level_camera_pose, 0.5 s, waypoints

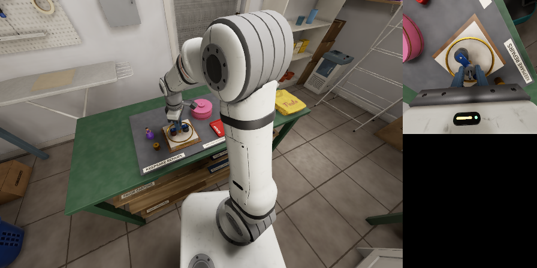R -114 507 462, 0 100 0, -16 0 -99, 26. Camera 603, 0 78 62, 100 0 0
R472627365500600500484500401026

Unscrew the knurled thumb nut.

R472626365500600500535500407000
